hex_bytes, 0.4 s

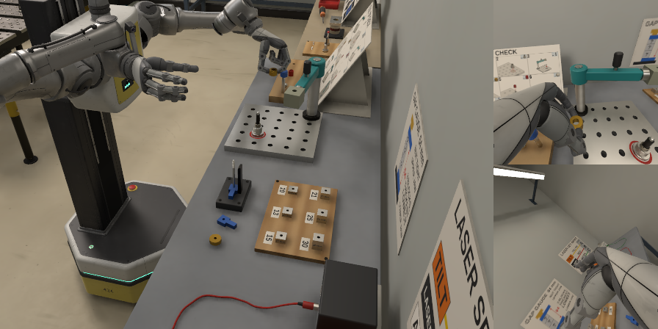R -133 433 918, 99 3 -11, -11 -8 -99, 104, tips 9 -10 133, 25 112 135, 7 113 135, -11 113 131. L 89 616 1324, 1 87 -49, -100 0 -1, 12, tips 16 -29 122, 18 -66 124, 7 -49 68, -11 -47 60. Base. Camera 1621, 0 60 80, 100 0 0

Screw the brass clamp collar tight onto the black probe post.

7FD806800800800800000800800800800800800800800800800800800B38946AE97467FB96CFFF8007DD7F480280E7F9800800800800800800800800800
